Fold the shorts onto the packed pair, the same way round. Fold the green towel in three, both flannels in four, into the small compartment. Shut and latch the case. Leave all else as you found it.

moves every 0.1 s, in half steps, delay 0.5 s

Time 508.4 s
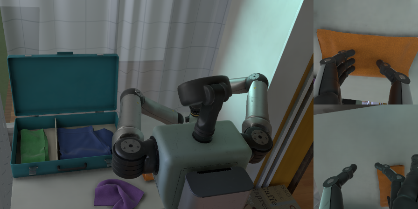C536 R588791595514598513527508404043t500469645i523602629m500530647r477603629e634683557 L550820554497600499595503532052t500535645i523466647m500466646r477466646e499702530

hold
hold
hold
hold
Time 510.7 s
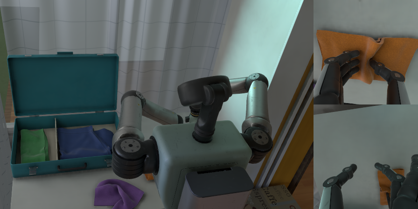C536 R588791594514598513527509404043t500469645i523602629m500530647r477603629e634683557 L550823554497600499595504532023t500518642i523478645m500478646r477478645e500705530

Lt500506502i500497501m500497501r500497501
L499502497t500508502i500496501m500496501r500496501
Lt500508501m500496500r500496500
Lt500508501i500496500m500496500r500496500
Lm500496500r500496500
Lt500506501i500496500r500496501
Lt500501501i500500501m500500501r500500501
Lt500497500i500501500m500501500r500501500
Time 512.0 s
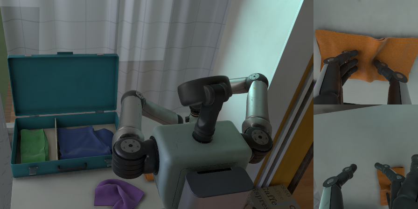C536 R588791594514598513527508404043t500469645i523602629m500530647r477603629e634683557 L550823554497600499595503532036t500527645i523474646m500474646r477474647e500704530

L499502497t500497500
Lt500501502i500502501m500504500r500501501
L499502497t500503503i500500501m500502501r500500501
Lt500504503i500499501m500501501r500499501
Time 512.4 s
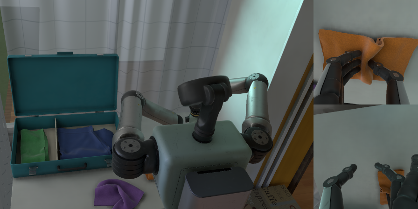C536 R588791595514598513527508404043t500469645i523602629m500530647r477603629e634683557 L550823554497600499595503532012t500512640i523483644m500482644r477482644e500705530

L499504497r500499501
L499504497t500503502i500499501
Lt500504502m500500501r500498501
Lt500506503i500498502
L499502497t500507503r500498502
Lt500504502i500499501
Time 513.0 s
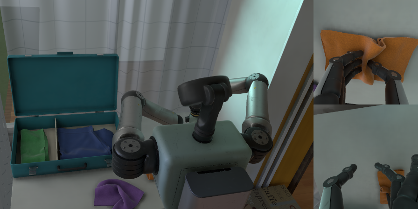C536 R588791594514598513527509404043t500469645i523602629m500530647r477603629e634683557 L550823554497600499595504532011t500512642i523485645m500484646r477485645e500705530

Lt500500501m500501500r500499501
Lt500493498i500504499m500505499r500503499
Lt500487495i500507498m500508498r500506498
Lt500485493i500509497m500509497r500508497
Lt500479489i500512496m500513495r500512496
L499502497t500479489i500512496m500514495r500511496
Lt500480489
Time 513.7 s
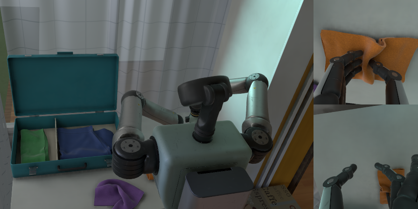C536 R588791594514598513527508404043t500469645i523602629m500530647r477603629e634683557 L550823554497600499595503532014t500515644i523485646m500483647r477484646e500704530

Lt500480489m500515495r500509497
Li500509496m500516494
hold
L497504496i500509496
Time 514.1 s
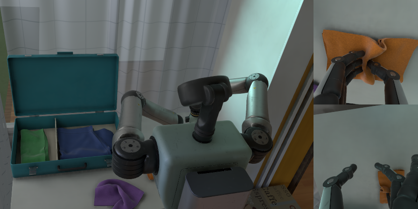C536 R588791594514598513527508404043t500469645i523602629m500530647r477603629e634683557 L550823554497600499595504532006t500510642i523489645m500486646r477488645e500705530

Lr500508496
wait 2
L497500496
L497498496
L499496497
L499492497
L497486496
L496482498t500481489m500517494
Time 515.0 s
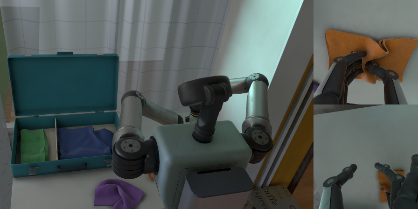C536 R588791595514598513527509404043t500469645i523602629m500530647r477603629e634683557 L550823554497600499595503532004t500507642i523493644m500485646r477493644e500705530

L498476499
L499468497501500498500
L499458497
L498450499501500498500t500481489i500507497
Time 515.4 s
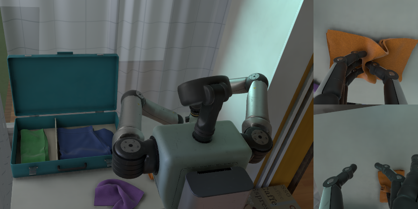C536 R588791595514598513527508404043t500469645i523602629m500530647r477603629e634683557 L550822554497600499595503532004t500506642i523494644m500485646r477493644e500704530

L496444498501498498500r500507497
L494438499501496498500
L494436499501494498500i500507497m500518493r500508497
L489434499503492499500
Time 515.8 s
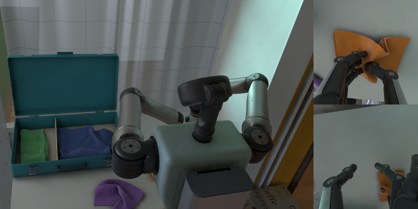C536 R588791595514598513527508404043t500469645i523602629m500530647r477603629e634683557 L550817554497600499595503532004t500506642i523495644m500485647r477493644e498700530

L485436499503492499500
L485440499503492499500
L480444500502492501500i500507497
L478446501502490501500
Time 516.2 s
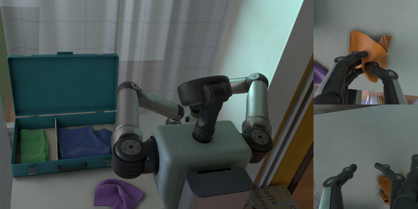C536 R588791595514598513527508404043t500469645i523602629m500530647r477603629e634683557 L550806554498600500594502533004t500506642i523496644m500485647r477494643e494693530

L475452502504486502500
L471460500504486502500
L462462500504484502500t500481488
L455462501502482501500e467474485
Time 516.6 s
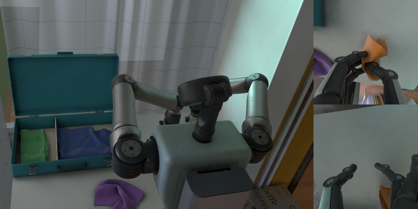C536 R588791595514598513527508404043t500469645i523602629m500530647r477603629e634683557 L547793555499600502592500539003t500506642i523496644m500485647r477495643e488684528

L449464500502482501500
L443468500503482504500
L441470499503482504500
L440470501504480502500
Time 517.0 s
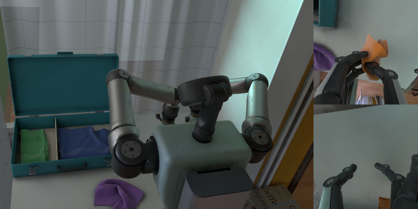C536 R588791595514598513527508404043t500469645i523602629m500530647r477603629e634683557 L542783556498600504588500547003t500506642i523497644m500485647r477495643e483678526

L438474500504482502500t500481489
L434476500503482504500
L434480500501482503500
L436484501501482503500m500519493e470476475
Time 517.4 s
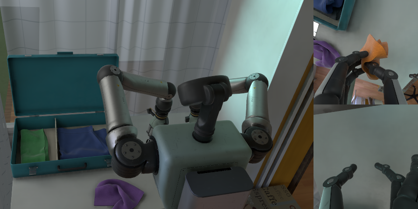C536 R588791595514598513527508404043t500469645i523602629m500530647r477603629e634683557 L531775556496600506581500558003t500505642i523497643m500485647r477495643e474672522

L437488502503482504500e479468475
L442488501505482503500i500506497e476480476
L443492500504484502500e469496477
L442494501504484502500e470500479
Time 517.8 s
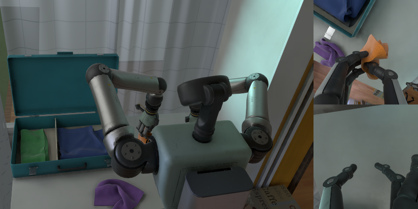C536 R588791595514598513527508404043t500469645i523602629m500530647r477603629e634683557 L518769557493599508572500569003t500505642i523497643m500485647r477495643e464669517

L439494502504484502500
L440496501505484503500
L440496501505484503500
L442494501504486502500
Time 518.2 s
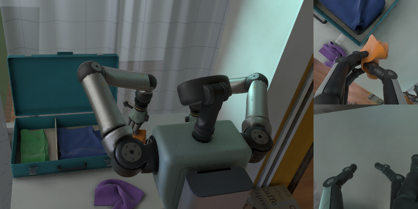C536 R588791595514598513527508404043t500469645i523602629m500530647r477603629e634683557 L504767558491599509563499578003t500504642i523497643m500484647r477496643e458664511

L442494501504486502500
L445496500505486503500
L465498499504490502500
hold
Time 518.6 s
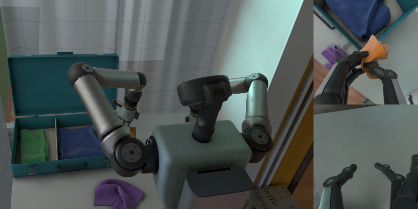C536 R588791595514598513527508404043t500469645i523602629m500530647r477603629e634683557 L492766559488599510553497585003t500504642i523498643m500484647r477496643e450664505

hold
Lr500506498
hold
hold
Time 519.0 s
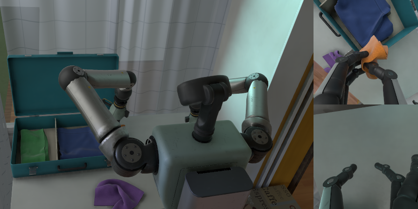C536 R588791594514598513527508404043t500469645i523602629m500530647r477603629e634683557 L479765559486598512544495590002t500504641i523498643m500484647r477496643e444665500

L501498498t500481489i500506497r500506497
Lm500520493
hold
Lr500506497
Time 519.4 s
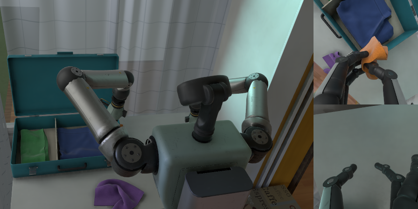C536 R588791595514598513527508404043t500469645i523602629m500530647r477603629e634683557 L477765559486598512542495590002t500504641i523498643m500484647r477496643e443665499

L502498496t500481488m500521492r500507497
hold
hold
hold
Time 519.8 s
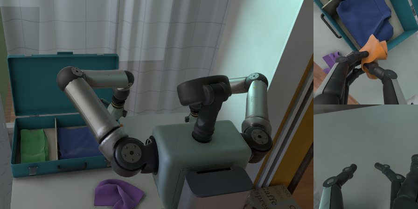C536 R588791594514598513527508404043t500469645i523602629m500530647r477603629e634683557 L477765560486598512542495590002t500504642i523498643m500484647r477496643e443665500

Li500506497
L501498498
L494498499
L473496501503494499500
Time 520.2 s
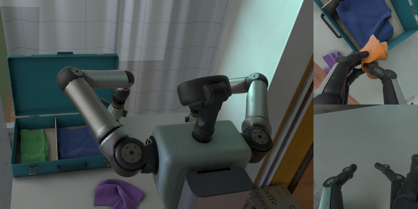C536 R588791595514598513527508404043t500469645i523602629m500530647r477603629e634683557 L478765559486598512542495590002t500504642i523498643m500484648r477497643e443665500

L451496501504486500500
R499498497 L438496500504484502500e479502479
L436498501504484502500i500506497e483500481
L439496502505484503500
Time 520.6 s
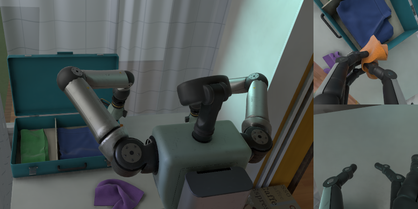C536 R588791594514598513527508404043t500469645i523602629m500530647r477603629e634683557 L478765559486598512542495590002t500504642i523498643m500484648r477497643e443665500

L439498502505484503500
L439496502505486503500
L440496501505486503500
L440496501505484503500
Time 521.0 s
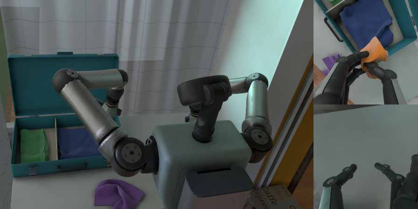C536 R588791594514598513527508404043t500469645i523602629m500530647r477603629e634683557 L469765560484598513536494593002t500504642i523498643m500484648r477497643e440666496

L439498502504484502500
L439498502504484500500
L440498501506484501500
L440498501505486503500
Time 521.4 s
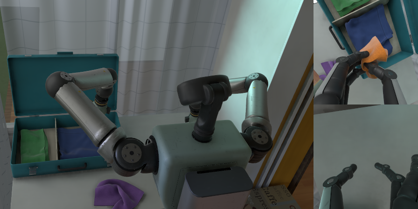C536 R588791595514598513527508404043t500469645i523602629m500530647r477603629e634683557 L455765561482597514525491596002t500504642i523499643m500484648r477497643e435667491

L437498502504488502500e494504493
L437498503504490500500e494504490
L435498502506490501500e491512491
L433498502505488503500e486526491
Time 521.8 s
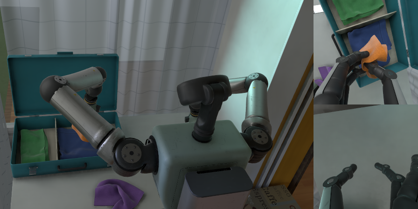C536 R588791594514598513527508404043t500469645i523602629m500530647r477603629e634683557 L442764562479597515514488598002t500504642i523499643m500484648r477497643e431669487

L433500502505488503500e487528494
L431500501504490500500
L431500501504490500500
L433502502506488501500
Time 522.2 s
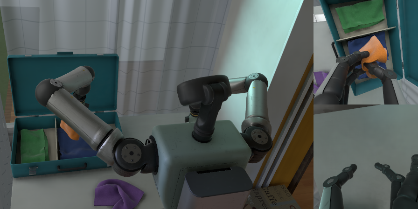C536 R588791594514598513527509404043t500469645i523602629m500530647r477603629e634683557 L428764563478596516506485599002t500504642i523499643m500484648r477497643e429670483

L435502502506488501500e496522505
L439500502505490503500e497524507
L439502502505490503500
L444502502506488501500t500481488
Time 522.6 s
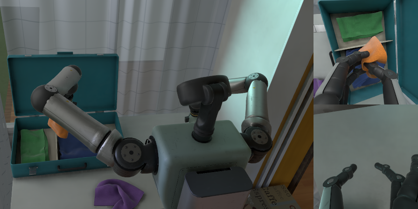C536 R588791594514598513527508404043t500469645i523602629m500530647r477603629e634683557 L413765564476595517498481598002t500504642i523500643m500484648r477497643e426675480

L448504502504488500500
L454504503504490502500
L462506502504490502500
L466506502506490501500
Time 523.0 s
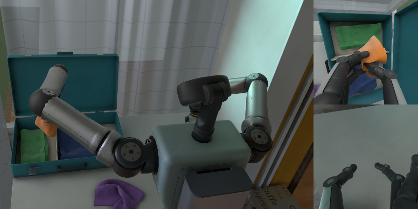C536 R588791594514598513527509404043t500469645i523602629m500530647r477603629e634683557 L398766565474595519490478597002t500504642i523500643m500484648r477497643e424679480

L471512502504492500500
L478522501
L488532501
L491530500
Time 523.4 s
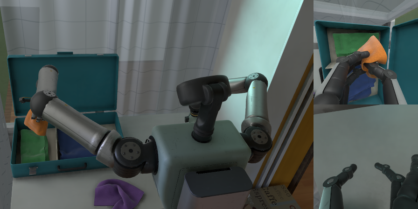C536 R588791594515598513527509404043t500469645i523602629m500530647r477603629e634683557 L386767566473594519483475595002t500504642i523500643m500484648r477498643e425681482

L494526499
L496518498
L501512498
L501506498
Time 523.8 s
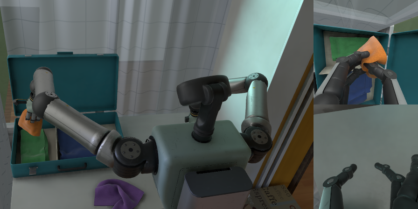C536 R588791594515598513527509404043t500469645i523602629m500530647r477603629e634683557 L380770567472594520478473594002t500504642i523500643m500484648r477498643e425684484

L501506498e503518508
L501504498
L502502496
hold
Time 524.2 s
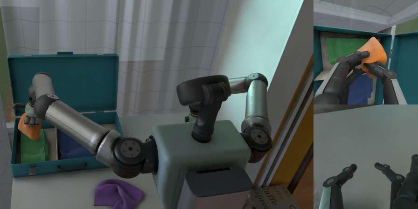C536 R588791594515598513527508404043t500469645i523602629m500530647r477603629e634683557 L377777567472594520478473594002t500504642i523500643m500484648r477498643e426688486

L504498497
hold
hold
hold
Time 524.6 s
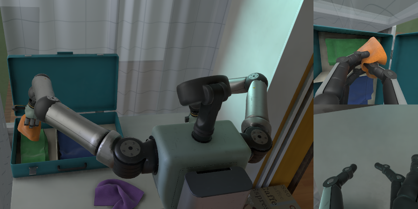C536 R588791594515598513527508404043t500469645i523602629m500530647r477603629e634683557 L377779567472594520478473594002t500504642i523500643m500484648r477498643e426690486

hold
L505496498
hold
hold
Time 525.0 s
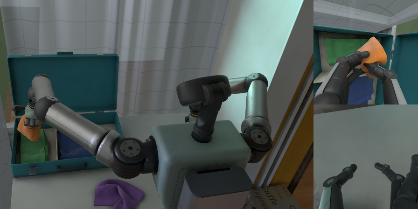C536 R588791594515598513527508404043t500469645i523602629m500530647r477603629e634683557 L377779567472594520478473594002t500504642i523500643m500484648r477498643e426690486

hold
hold
hold
hold
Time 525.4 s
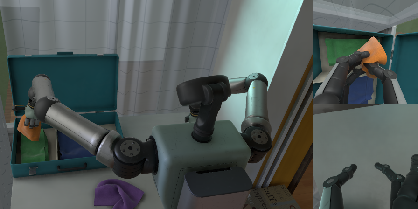C536 R588791594515598513527508404043t500469645i523602629m500530647r477603629e634683557 L377779568472594520478473594002t500504642i523500643m500484648r477498643e426690486

L504498497
L504502497
L504504497
L501506498503500499500
L501508498
L503514495
L504520495501500498500
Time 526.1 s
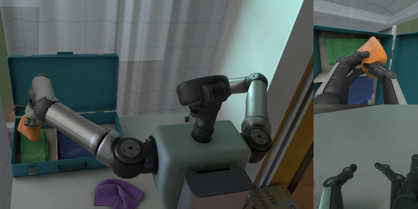C536 R588791594515598513527508404043t500469645i523602629m500530647r477603629e634683557 L377779568472594520478473594002t500504642i523500643m500484648r477498643e426690486

L502524496502500496500
L502526496504500497500
L503528495504500497500
L504532491504500497500
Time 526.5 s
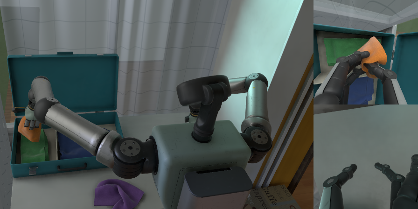C536 R588791594515598513527508404043t500469645i523602629m500530647r477603629e634683557 L377782567472594521478472594002t500504642i523500643m500484648r477498643e425692486

L503530488506500496500
L504528486508500497500
L506528483508502497500
L508530479507502499500
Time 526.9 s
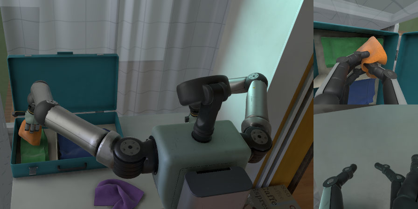C536 R588791595515598513527508404043t500469645i523602629m500530647r477603629e634683557 L377788567474594522478472593002t500504642i523500643m500484648r477498643e425694486

L509528476507500499500
L509524476505500498500
L509522476504500497500
L507522475504500497500
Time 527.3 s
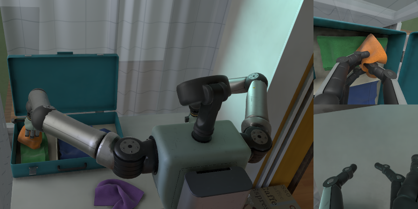C536 R588791594515598513527508404043t500469645i523602629m500530647r477603629e634683557 L378795565477594526477469592002t500504642i523500642m500484648r477498643e423698483

L508524473504500497500
L509524471502502496500
L509522471500500496500
L511522472497500496500
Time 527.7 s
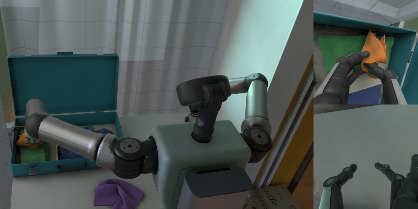C536 R588791594515598513527509404043t500469645i523602629m500530647r477603629e634683557 L379802560478593530478465591002t500504642i523500642m500484648r477498643e420701476

L510522474496500498500
L508522473495500497500
L507520475494500495500
L508516479492500494500
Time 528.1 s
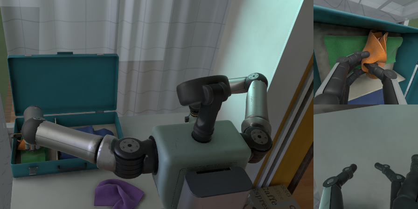C536 R588791594515598513527508404043t500469645i523602629m500530647r477603629e634683557 L380807555481593531477465591002t500504642i523500642m500484648r477498643e418703471

L509514482491500496500
L507510486491500496500
L505506489491500496500
L504504491493500497500
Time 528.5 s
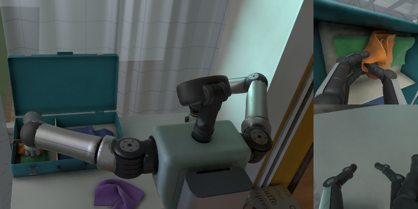C536 R588791594515598513527508404043t500469645i523602629m500530647r477603629e634683557 L382813549483594528477468592002t500504642i523500642m500484648r477498643e418704468

L503504493
L503502495496500498500
L503500495
Li500505498
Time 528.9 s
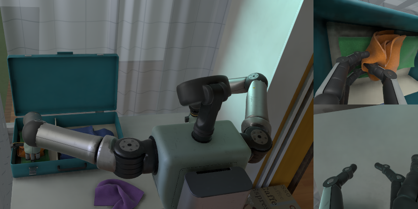C536 R588791594515598513527508404043t500469645i523602629m500530647r477603629e634683557 L383816546487597522476475594002t500504642i523500642m500484648r477498643e419706471

hold
L504500497
hold
hold
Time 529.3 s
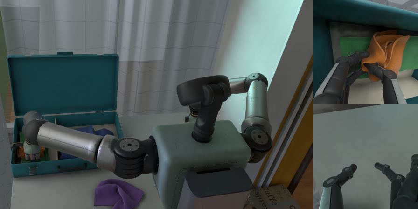C536 R588791594515598513527508404043t500469645i523602629m500530647r477603629e634683557 L383817545488597519475479595002t500504642i523500642m500484648r477499643e419706473

L504500497496500500500t500483490i500504499m500520493r500504499
L504498497494500499500t500493496i500498501m500514495r500498501
L501498498494498499500t500506502i500490503m500506498r500491503
L501498498495498497500t500508503i500490503m500505498r500491503
L503498499495500497500t500513503i500486503m500502498r500487503
L503498499496500500500t500511503i500491502m500505498r500492502
L502498501496500500500t500513502i500493501m500501498r500491501
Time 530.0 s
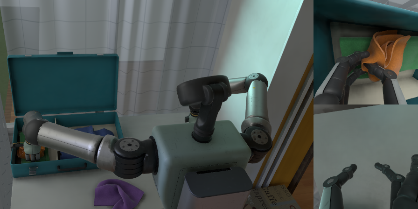C536 R588791594515598513527509404043t500469645i523602629m500530647r477603629e634683557 L383817545488598518475480595002t500504642i523500643m500484648r477499643e420706474

L502496501494500499500t500510502i500499500m500500499r500498500
L502498501495500497500t500512501i500497500m500495500r500497500
L504498502495500497500i500498500m500496501r500499500
L503498499494500499500t500510501i500495500m500494501r500496500
